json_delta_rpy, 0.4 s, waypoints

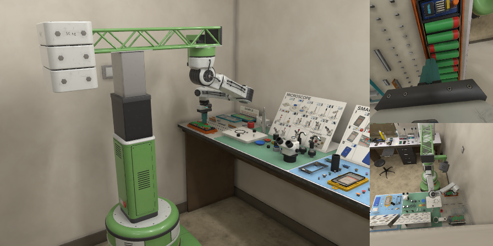R 593 371 46, 0 0 -100, -100 -3 0, 0. Base. Camera -643 -1448 671, 49 83 -28, 86 -51 -3

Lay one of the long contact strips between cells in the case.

{"arm": {"position": {"x": 0.1, "y": 0.0, "z": 0.0}, "grip": 0.13}}
